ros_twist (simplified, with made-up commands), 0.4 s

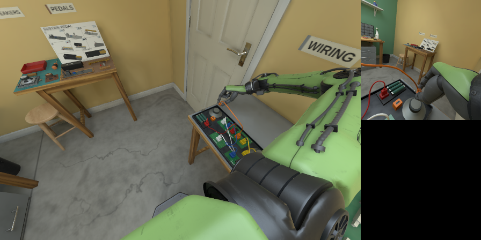R 443 -479 101, 7 44 -89, 90 37 25, 3, tips 15 35 125, 15 61 126, 7 45 62, -10 43 55. Base. Head -29 52. Camera 116 -36 572, 55 -30 -78, -48 -88 0

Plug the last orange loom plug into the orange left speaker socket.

twist: {linear: {x: -0.041, y: 0.090, z: -0.047}, angular: {x: 0.75, y: 0.59, z: -0.55}}
gripper: {position: 0.000}
thumb: {thumb_x: 0.000, thumb_y: 0.000, thumb_z: 0.000}
index: {index_x: 0.000, index_y: 0.000, index_z: 0.000}
middle: {middle_x: 0.000, middle_y: 0.000, middle_z: 0.000}
ring: {ring_x: 0.000, ring_y: 0.000, ring_z: 0.000}
cmd_vel: {linear: {x: 0.000, y: 0.000}, angular: {z: 0.000}}
head: {pan: 0.00, tilt: 0.00}
